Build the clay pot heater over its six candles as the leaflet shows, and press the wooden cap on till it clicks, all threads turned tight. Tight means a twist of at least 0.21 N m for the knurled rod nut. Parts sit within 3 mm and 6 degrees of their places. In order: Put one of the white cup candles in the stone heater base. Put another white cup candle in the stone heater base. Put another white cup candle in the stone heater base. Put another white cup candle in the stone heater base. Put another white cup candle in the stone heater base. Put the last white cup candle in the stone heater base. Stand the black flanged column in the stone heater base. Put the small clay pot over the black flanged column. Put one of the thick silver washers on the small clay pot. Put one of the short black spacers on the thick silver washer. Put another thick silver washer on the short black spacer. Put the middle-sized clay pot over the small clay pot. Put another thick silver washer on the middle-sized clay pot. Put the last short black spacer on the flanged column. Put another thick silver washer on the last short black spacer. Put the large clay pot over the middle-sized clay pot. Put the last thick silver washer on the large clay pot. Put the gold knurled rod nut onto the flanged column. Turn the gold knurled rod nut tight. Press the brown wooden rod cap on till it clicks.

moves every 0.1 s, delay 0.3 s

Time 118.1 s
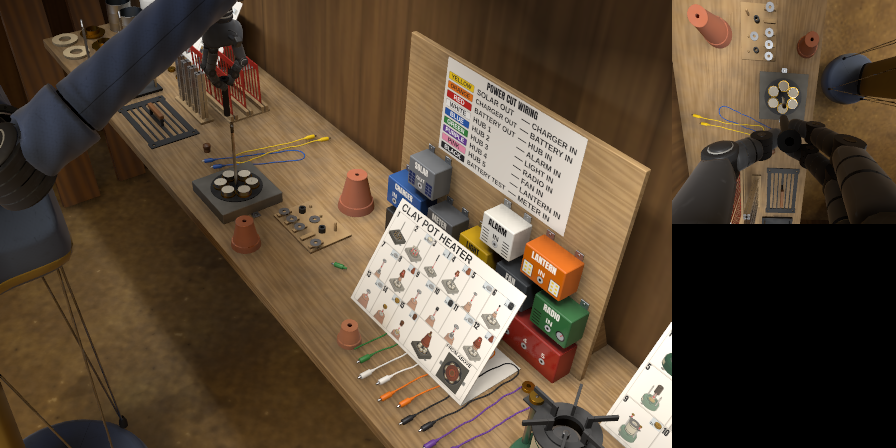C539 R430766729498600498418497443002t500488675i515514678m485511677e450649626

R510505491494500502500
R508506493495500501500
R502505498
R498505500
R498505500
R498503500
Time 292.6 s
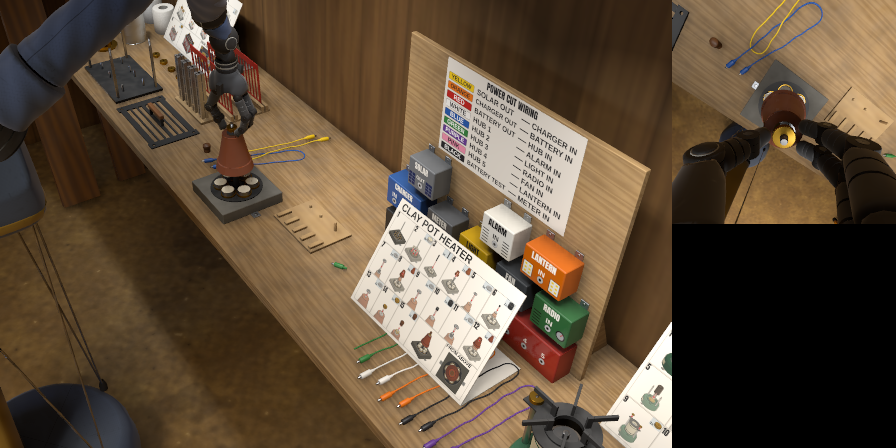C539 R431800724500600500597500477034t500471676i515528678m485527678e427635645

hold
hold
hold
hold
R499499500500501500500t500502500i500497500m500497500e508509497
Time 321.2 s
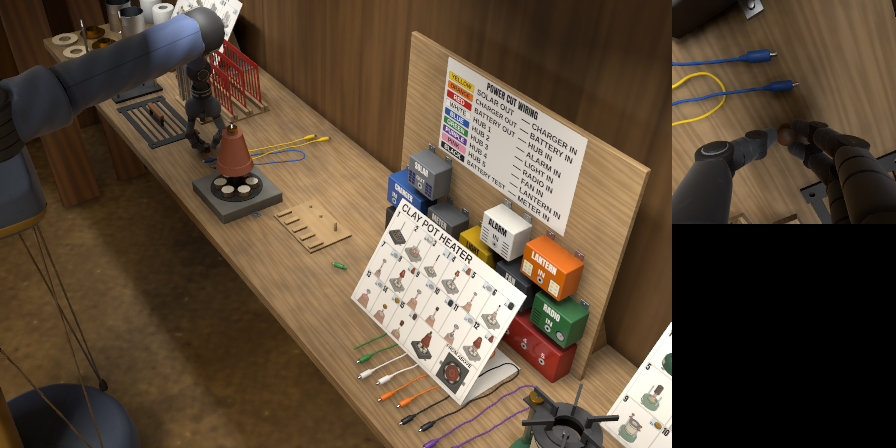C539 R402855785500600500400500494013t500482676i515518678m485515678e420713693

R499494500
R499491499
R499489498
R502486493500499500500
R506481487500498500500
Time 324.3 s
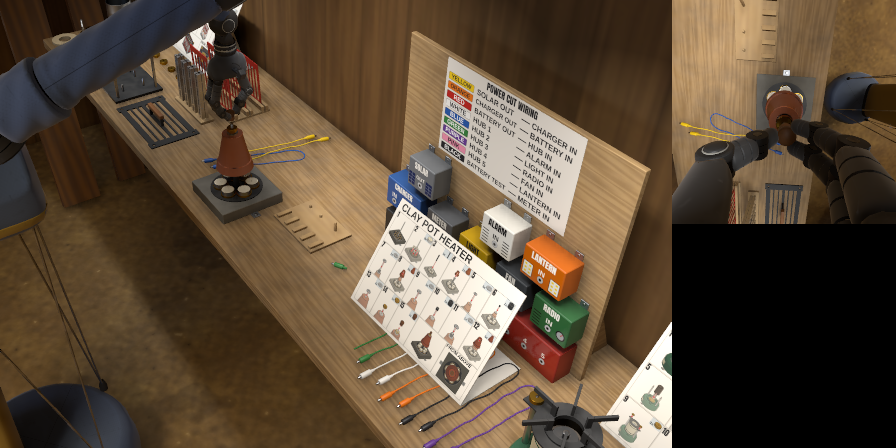C539 R432787724500600500418500443012t500482676i515518678m485515678e446654627

R498506500
R498506500
hold
hold
Ri500481492m500484494
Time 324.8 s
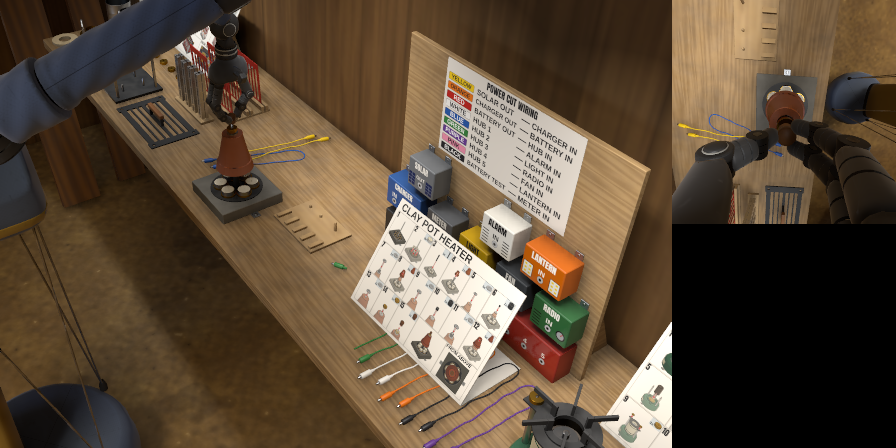C539 R432791725500600500418500443012t500482676i515518678m485515678e447656628

hold
R499500500
R499502500
R498504500
R498504500
R499504500
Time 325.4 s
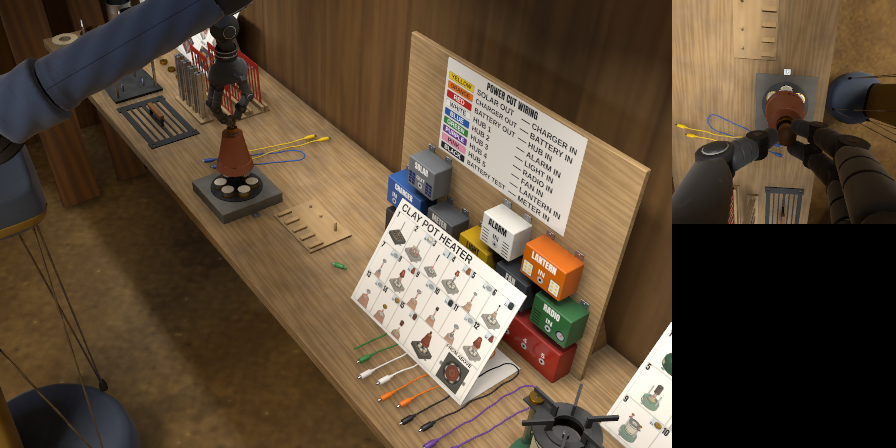C539 R432792725500600500418500443012t500482676i515518678m485515678e447657628

R499505500
R499505499
R499505499
hold
hold
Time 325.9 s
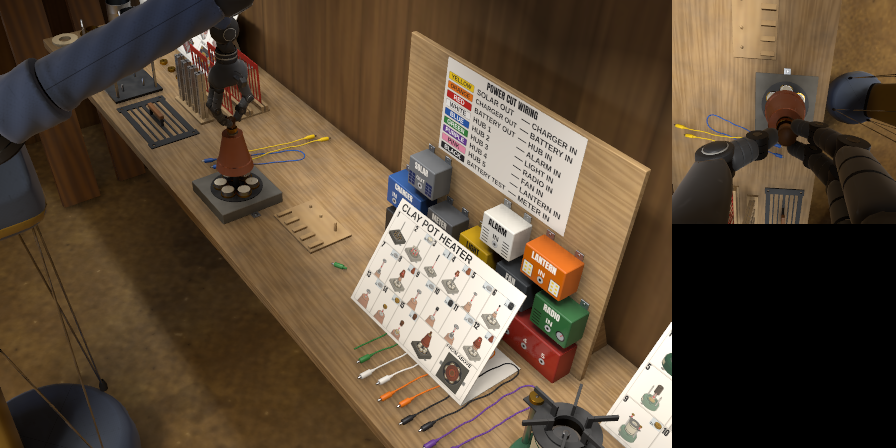C539 R432793725500600500418500443012t500482676i515518678m485515678e447658629

R499502499
R499499499
R499498499
R499496499
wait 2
R498497499t500511496i500490496m500492497
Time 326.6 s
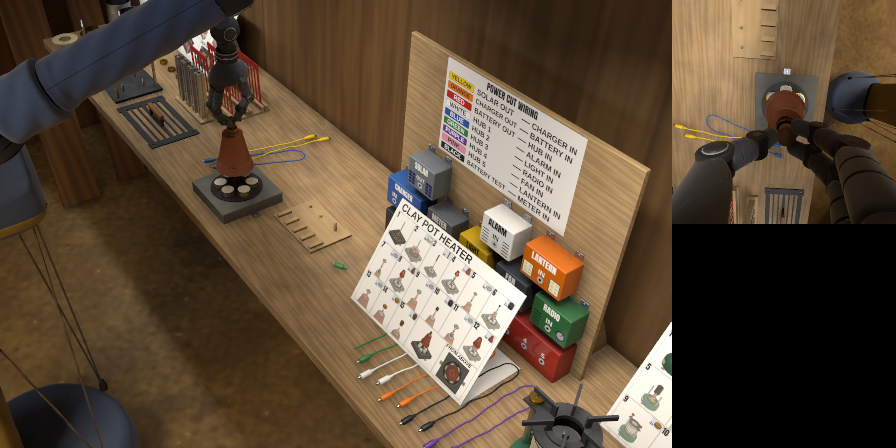C539 R432793725500600500418500443012t500482676i515518678m485515678e447658628

R498498499t500501500i500499500m500499500
Rt500499500i500502500m500502500
R499496499t500498499i500503500m500503500
R499490500t500497499i500504500m500504500
R498482500t500493500i500508500m500510500e495490498
R496472499t500484500i500515500m500519499e493484495
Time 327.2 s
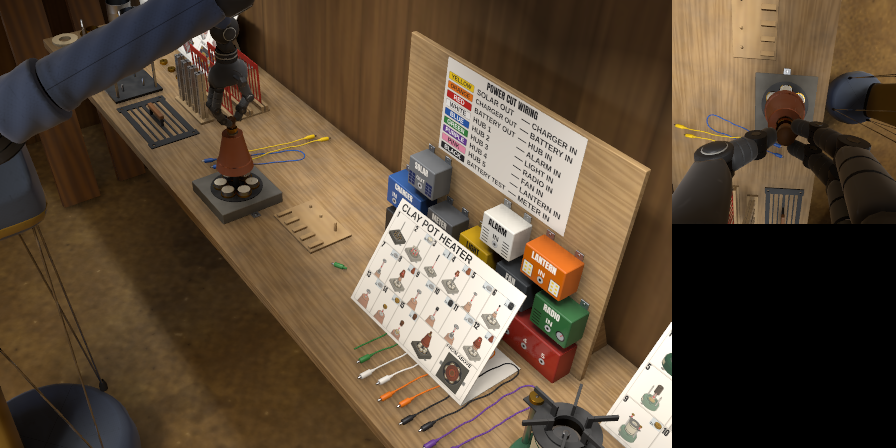C539 R432793725500600500418500443016t500479677i515519678m485516678e447657628

R492464497t500487500m500516500e493481491
R485460492m500509500e492478486
R479461487t500497500
R476469485
R477478486
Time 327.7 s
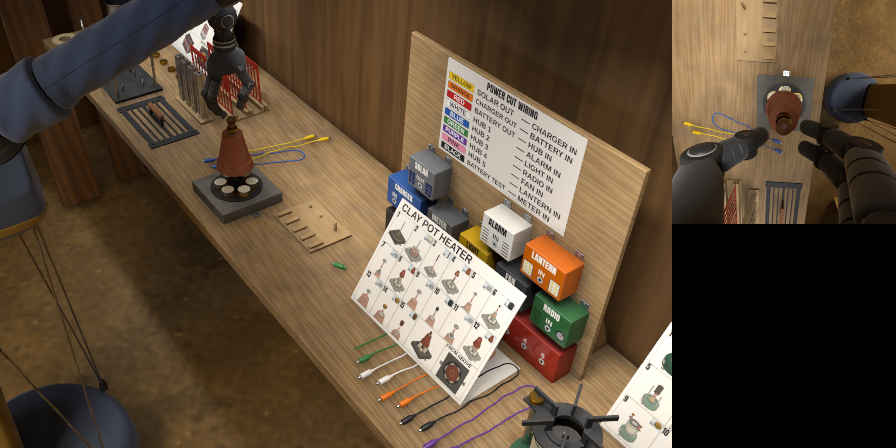C539 R430780724500600501418500443047t500465676i515533678m485534678e444647623

R483488490
R490494494
R494498498
hold
hold
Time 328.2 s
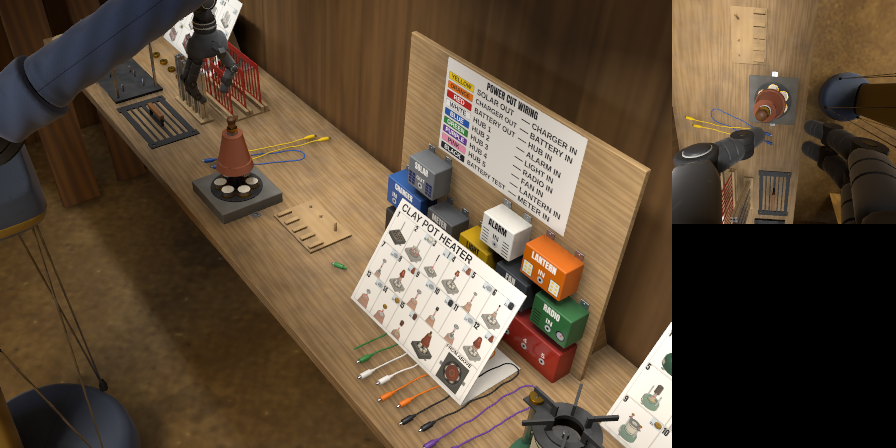C539 R420768717500600501418501443050t500463676i515535678m485535678e441641617

hold
hold
hold
hold
hold
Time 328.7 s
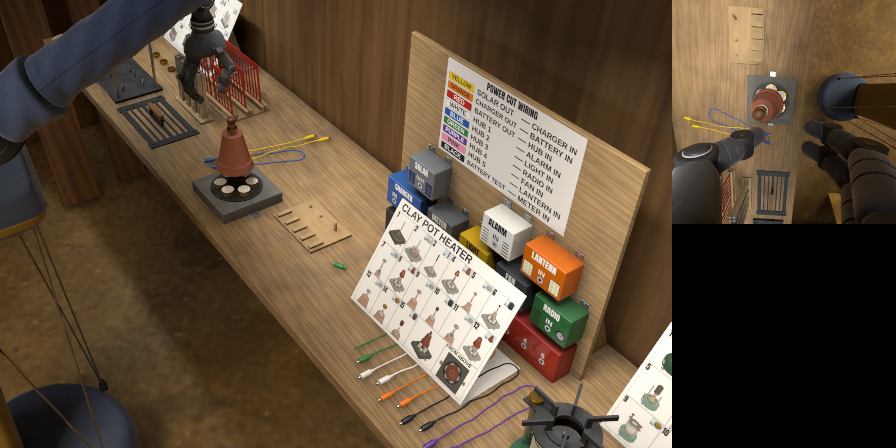C539 R420768716500600500418500443050t500463676i515535678m485535678e441641617

hold
hold
hold
hold
hold
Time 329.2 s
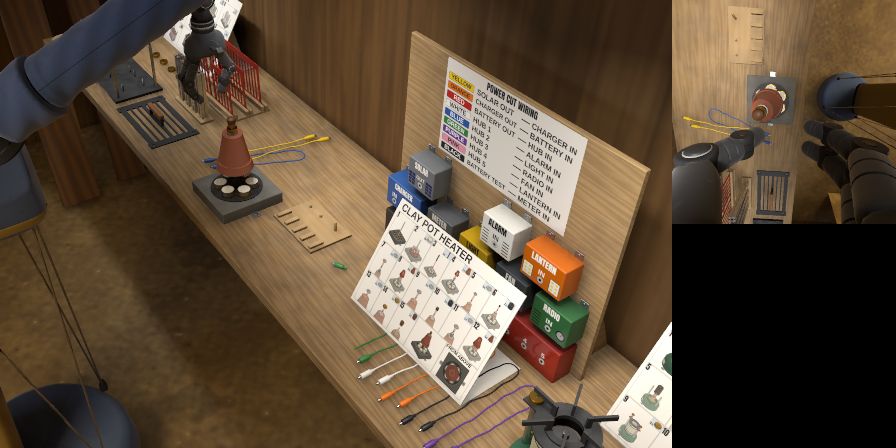C539 R420768716500600500418500443050t500463676i515535678m485535678e441641617

done
